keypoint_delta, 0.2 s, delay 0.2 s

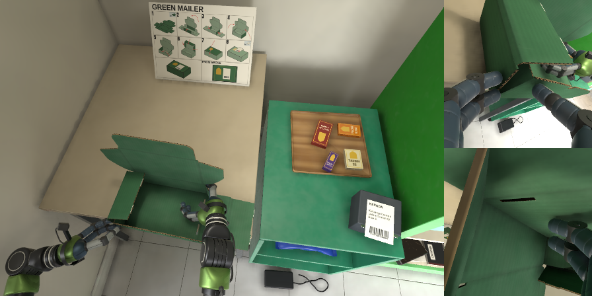R -121 825 287, -56 56 62, -60 25 -76, 76, tips 0 -52 145, 12 41 145, -12 42 146. L -361 803 183, 73 34 60, 65 -62 -44, 34, tips 0 25 144, 12 -26 146, -12 -27 147. Base. Camera 859, -3 87 49, 100 4 0

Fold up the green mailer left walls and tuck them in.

R496518499502502497510507504t500504501i500501502m500500500 L496505512507480492528493475t500499500i500501500m500504500 B500500500
